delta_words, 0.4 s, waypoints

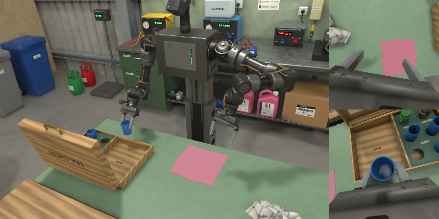R -325 934 1369, -33 77 -54, -85 0 52, 56. L 203 844 1071, -32 90 -29, -67 0 74, 110. Base. Camera 1102, -5 52 85, 100 9 0

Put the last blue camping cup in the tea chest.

R left 158 down 9 away 32 cw 18 close 6 L right 0 B500500500
